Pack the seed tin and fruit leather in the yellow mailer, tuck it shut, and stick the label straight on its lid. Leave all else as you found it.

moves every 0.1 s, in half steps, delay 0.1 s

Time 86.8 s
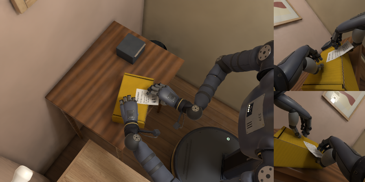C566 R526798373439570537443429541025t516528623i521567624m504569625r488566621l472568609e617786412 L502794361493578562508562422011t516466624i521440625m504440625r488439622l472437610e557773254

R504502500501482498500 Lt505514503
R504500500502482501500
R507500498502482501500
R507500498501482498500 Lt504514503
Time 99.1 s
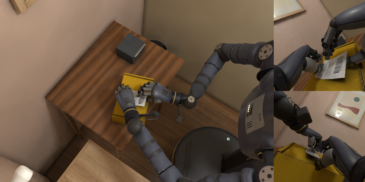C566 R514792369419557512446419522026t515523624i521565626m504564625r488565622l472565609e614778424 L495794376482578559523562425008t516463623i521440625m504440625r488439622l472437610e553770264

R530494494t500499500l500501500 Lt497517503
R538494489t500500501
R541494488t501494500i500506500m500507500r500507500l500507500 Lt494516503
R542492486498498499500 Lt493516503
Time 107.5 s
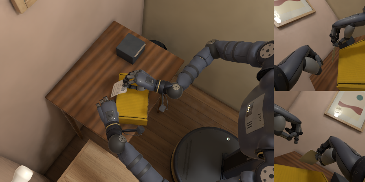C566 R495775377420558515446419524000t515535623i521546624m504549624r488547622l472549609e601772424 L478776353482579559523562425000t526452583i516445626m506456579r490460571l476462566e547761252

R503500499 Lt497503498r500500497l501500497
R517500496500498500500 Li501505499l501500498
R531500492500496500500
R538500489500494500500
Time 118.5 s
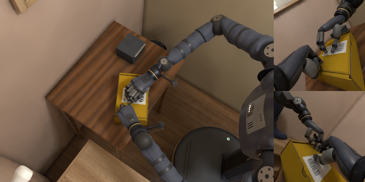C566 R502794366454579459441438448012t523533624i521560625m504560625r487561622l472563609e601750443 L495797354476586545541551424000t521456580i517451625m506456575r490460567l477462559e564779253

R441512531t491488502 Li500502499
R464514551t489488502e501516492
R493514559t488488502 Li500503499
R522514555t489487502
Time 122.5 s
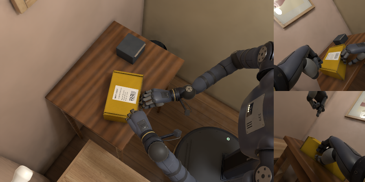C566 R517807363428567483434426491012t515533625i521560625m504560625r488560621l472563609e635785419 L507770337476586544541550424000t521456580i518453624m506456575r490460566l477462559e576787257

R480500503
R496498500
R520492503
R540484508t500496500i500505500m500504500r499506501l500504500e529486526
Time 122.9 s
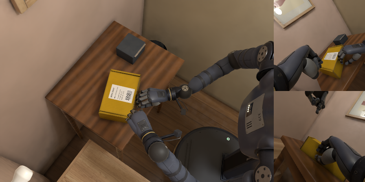C566 R514806363428567483434426491012t515533624i521560625m504560625r488561621l472563609e631785418 L507770337476587544541550424000t521456580i518453624m506456575r490460566l477462559e577787257

R549470516t500488500i500513500m500513500r500511500l500510500e534476540
R550458525t500480500i500521500m500519500r500514500l501517500e535466549
R546446532t500475500i500525500m500522500r501519500l498522500e530458556
R542440537t500473500i500526500m500525500r500523501l499522497e525450559
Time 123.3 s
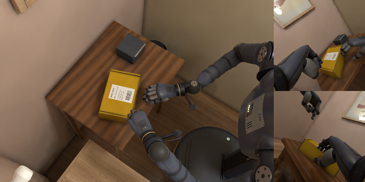C566 R524799368428567483433426491041t515519625i521576625m504575626r488573622l473576610e638780426 L507770337476587544541550424000t521456580i518453624m506456575r490460566l477462559e577787257

R538436540t500475499i500523500m500526500r500525500l500524492e522444560
R535438539t500481498m500521499r500519499l501514494e524442556
R530450533i500509498m500512499r500512499l501511495e520448544
R523460524r500508499l500504498
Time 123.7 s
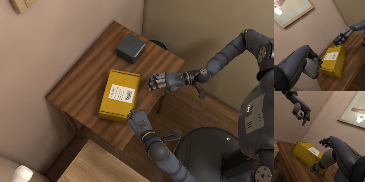C566 R533786376428567483434426491096t515490624i521603625m504604625r488601622l472601604e643769439 L507770337476587544541550424000t521456580i518453624m506456575r490460566l477462559e577787257

R513478511
hold
R500500500
hold
hold
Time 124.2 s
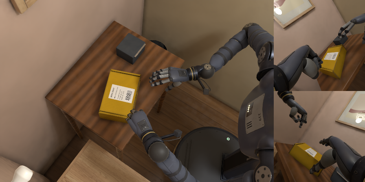C566 R535782378428567483433426491096t515488623i521603625m504606625r488607621l472605602e645763443 L507770337476587544541550424000t521456580i518453624m506456575r490460566l477462559e577787257

hold
hold
R503500499
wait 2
R500498500
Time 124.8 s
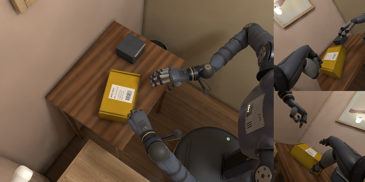C566 R535782378428567483433426491096t515488623i521603625m504606625r488607621l472605602e646763443 L507770337476587544541550424000t521456580i518453624m506456575r490460566l477462559e577787257

hold
hold
hold
R500500500
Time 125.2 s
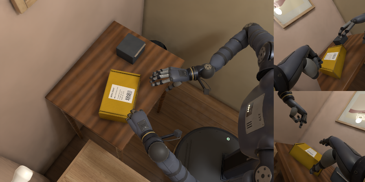C566 R535782378428567483433426491096t515488623i521603625m504606625r488607621l472605602e646763443 L507770337476587544541550424000t521456580i518453624m506456575r490460566l477462559e577787257

hold
hold
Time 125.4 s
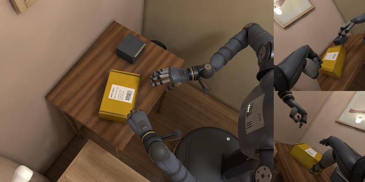C566 R535782378428567483434426491096t515488623i521603625m504606625r488607621l472605602e646763443 L507770337476587544541550424000t521456580i518453624m506456575r490460566l477462559e577787257

hold
hold
hold
hold
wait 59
done
